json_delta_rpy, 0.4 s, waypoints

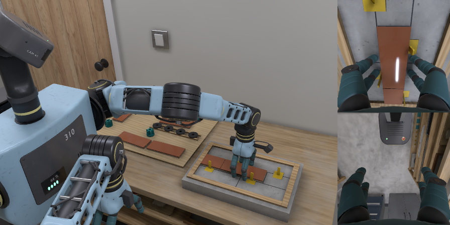R 284 -21 211, 0 0 -100, 0 100 0, 112, tips 19 -66 131, 19 66 131, -19 66 131, -19 -66 131. L 439 463 57, -1 2 -100, -1 -100 -2, 64, tips 19 40 130, 19 -40 131, -19 -40 131, -19 39 131. Base. Camera 676 -406 832, -44 73 -52, 88 47 -7

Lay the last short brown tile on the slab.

{"right": {"position": {"x": -0.2, "y": 0.1, "z": 0.3}}, "left": {"position": {"x": -0.2, "y": 0.3, "z": 15.6}, "rotation": {"roll": -0.1, "pitch": 0.0, "yaw": 0.4}, "grip": 0.62, "thumb": {"thumb_x": 0.0, "thumb_y": 3.2, "thumb_z": 0.9}, "index": {"index_x": 0.0, "index_y": -2.9, "index_z": 0.0}, "middle": {"middle_x": 0.0, "middle_y": -2.9, "middle_z": 0.0}, "ring": {"ring_x": 0.0, "ring_y": 3.5, "ring_z": 0.0}}, "base": {"forward": 0.0, "left": 0.1, "turn_left": -0.1}}
